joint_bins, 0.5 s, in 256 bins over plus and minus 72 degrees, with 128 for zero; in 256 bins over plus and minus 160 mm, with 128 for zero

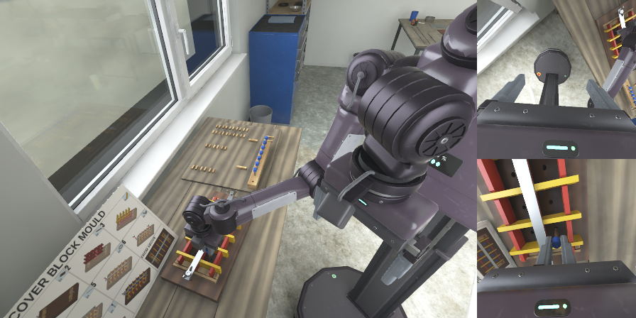R joints 15 3 12 74 39 -89 99, 495 -365 97, 0 0 -100, -50 87 0, 14. L joints 159 4 -126 110 -34 55 -157, 376 -24 520, 0 0 -100, 0 -100 0, 110. Torso joints 896. Base. Camera 602 56 854, -38 -64 -66, -84 55 -5

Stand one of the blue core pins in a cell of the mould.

129 127 129 126 127 130 128 0 128 128 128 128 128 128 128 255 128 128 128 128
